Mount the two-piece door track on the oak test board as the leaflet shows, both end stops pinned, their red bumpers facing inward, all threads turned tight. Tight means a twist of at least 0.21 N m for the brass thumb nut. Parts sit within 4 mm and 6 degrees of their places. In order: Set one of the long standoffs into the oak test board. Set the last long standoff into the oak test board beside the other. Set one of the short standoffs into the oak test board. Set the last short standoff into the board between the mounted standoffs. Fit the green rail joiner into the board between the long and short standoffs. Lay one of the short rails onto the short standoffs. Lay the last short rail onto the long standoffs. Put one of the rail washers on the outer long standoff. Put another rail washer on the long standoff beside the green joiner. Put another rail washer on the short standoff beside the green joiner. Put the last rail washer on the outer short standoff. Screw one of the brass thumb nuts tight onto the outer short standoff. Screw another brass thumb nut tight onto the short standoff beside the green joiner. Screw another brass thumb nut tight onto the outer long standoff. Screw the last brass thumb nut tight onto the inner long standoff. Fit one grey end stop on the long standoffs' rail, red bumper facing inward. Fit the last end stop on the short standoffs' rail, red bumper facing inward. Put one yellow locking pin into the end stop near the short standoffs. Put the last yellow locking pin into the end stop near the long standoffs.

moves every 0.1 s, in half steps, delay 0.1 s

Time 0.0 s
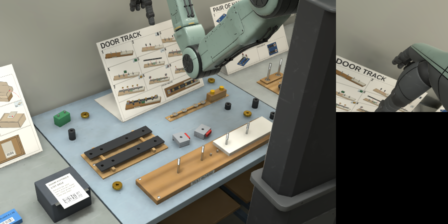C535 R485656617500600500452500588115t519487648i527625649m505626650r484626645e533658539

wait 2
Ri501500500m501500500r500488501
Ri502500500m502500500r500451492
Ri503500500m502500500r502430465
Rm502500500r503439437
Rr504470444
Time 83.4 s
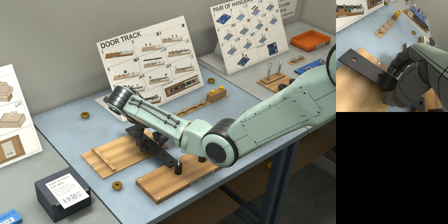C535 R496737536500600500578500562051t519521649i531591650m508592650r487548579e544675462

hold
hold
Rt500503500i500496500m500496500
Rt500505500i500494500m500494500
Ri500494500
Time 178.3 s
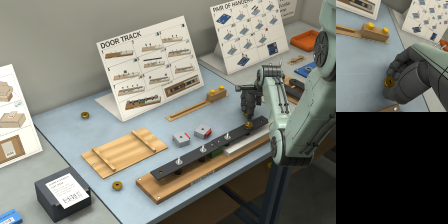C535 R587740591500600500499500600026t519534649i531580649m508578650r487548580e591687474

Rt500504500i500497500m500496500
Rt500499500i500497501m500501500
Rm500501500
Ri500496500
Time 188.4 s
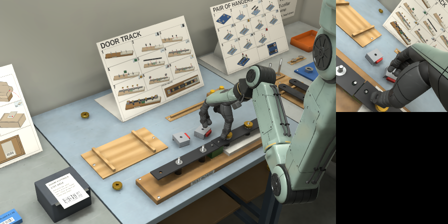C535 R552724544500600498427501568058t543515648i531593650m508593650r487548579e588695448

R528502481t474511500
R510502477t471504500
R491504484t471499499
R474504495t474501498
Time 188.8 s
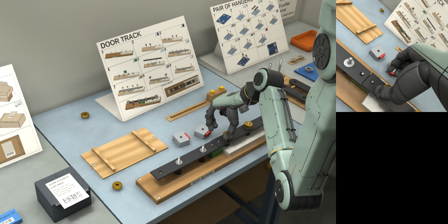C535 R555723538500600499427501568050t529524649i531593650m508593650r487548579e589696442

R465504512t479503497
R466502528t483506498
R484502544t487512498
R502502553t487516498
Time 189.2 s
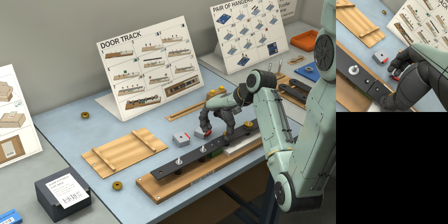C535 R548724539500600498427501568061t518512649i531593650m508593650r487548579e588695446

R528502548t484513497
R545504531
R543500498t504496501
R532496471t512492503
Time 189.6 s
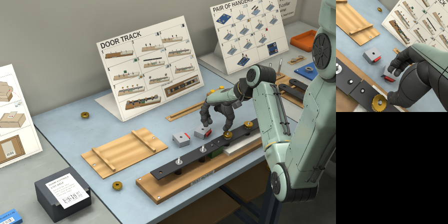C535 R554724547500600499426501567045t505529646i531593650m508593650r487548579e589695449

R524498449t513492503
R521502443t508495501
R511502461t508497500
R505500487t502499500
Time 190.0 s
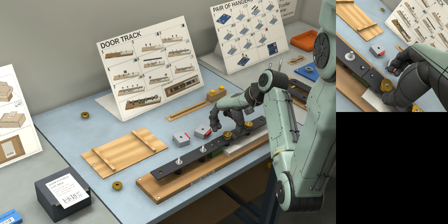C535 R559724537500600500426500567053t518520649i531593650m508593650r487548579e590696439

hold
hold
R485500514
R474500522
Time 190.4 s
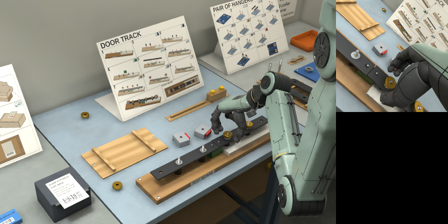C535 R559724536500600500426500567054t520519649i531593650m508593650r487548579e590696440

R465498512
R462500499
R460500507t501506500
R465500522t501510499
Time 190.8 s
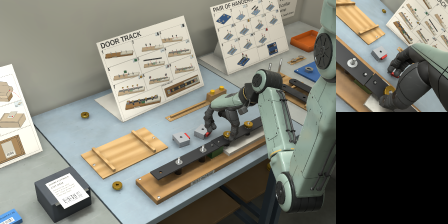C535 R551724538500600499426501567062t520512649i531593650m508593650r487548579e589696443

R483500538t498512499
R502500545t496512499
R526500535t492509499
R541500520t489504499
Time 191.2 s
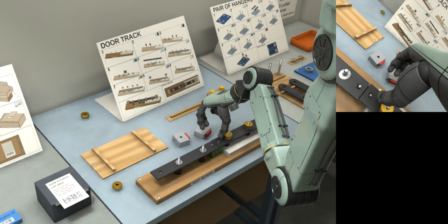C535 R548724545500600499426501567049t525525648i531593650m508593650r487548579e588695450

R543500496t491497500
R535502476t494493500
R515502464t498491501
R497502459t501489501
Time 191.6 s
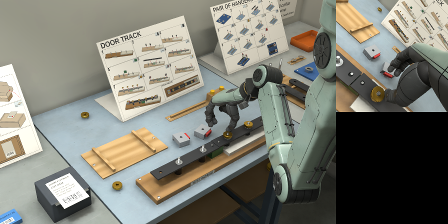C535 R556724544500600500426500567045t513528647i531593650m508593650r487548579e589695446

R478502465t506490502
R464502477t510495502
R457500500t513501502
R462502519t512508501
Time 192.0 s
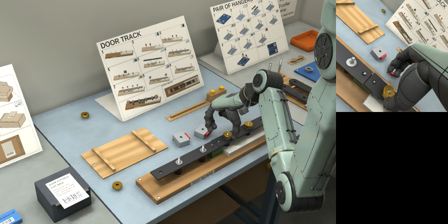C535 R552724538500600500425501567065t514509649i531593650m508593650r487548579e589696443

R481502537t507513500
R502500545t501514499
R524500535t496511499
R539498521t490509499
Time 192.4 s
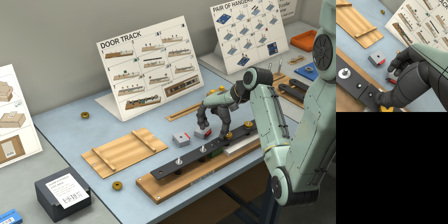C535 R548724545500600499426501567053t532520649i531593650m508593650r487548579e588695449

R543500498t490500500
R539502479t488492501
R523504464t487485502
R506506456t487476503
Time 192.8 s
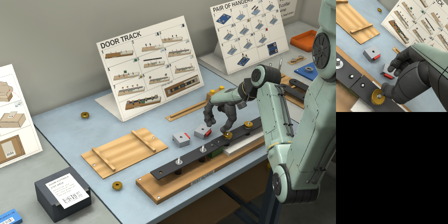C535 R555723544499600500426500567031t525543644i531593650m508593650r487548579e589695446

R491504462t489467505
R479504470t495459505
R474504487t499454505
R477506504t502453503
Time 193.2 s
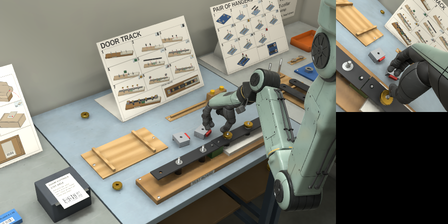C535 R550723541500600501425499567033t509541644i531593650m508593650r487548579e588696444

R492508519t506455502
R511510526t510459500
R533510520t512464499
R548512507t509468497
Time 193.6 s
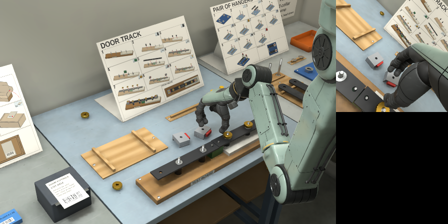C535 R548723546500600500425500566055t517518649i531593650m508593650r487548579e587695451

R551512487t504470497
R547512466t499470497
R533512451t495469498
R523512443t494465500
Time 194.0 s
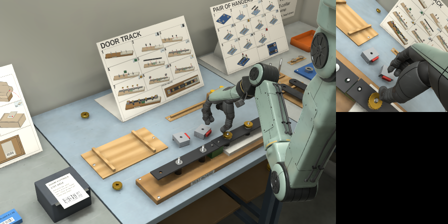C535 R553723546499600501426499568038t528535646i531593650m508593650r487548579e589695447

R529510442t497461501
R541508444t499458503
R537504454t502453505
Rt503448507
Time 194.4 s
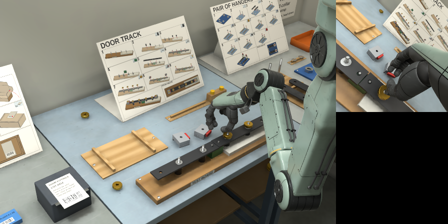C535 R556724541499600501426498567019t521555638i531593650m508593650r487548579e590696441

Rt504445508
hold
R504518499t498483502
R484500519t496511502
